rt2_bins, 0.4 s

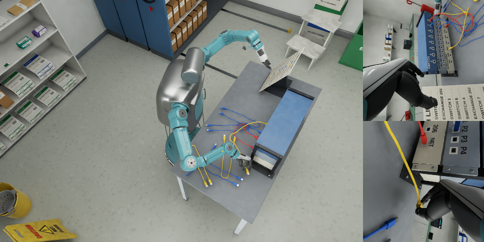R 560 -353 869, 38 -63 -68, 86 51 1, 2, tips 16 34 124, 16 58 125, 6 44 63. L 539 326 1181, 50 27 -82, -48 88 0, 46, tips 15 -5 124, 15 -88 126, 6 -44 74. Base. Camera 455 -1017 2526, -22 47 -85, 95 30 -9

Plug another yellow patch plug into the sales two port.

0 105 135 198 128 128 128 255 129 137 124 130 119 123 128 128 128 128 128 128 128 128 128 134 128 128 128 128 128 128 128 128 128 128 128 128
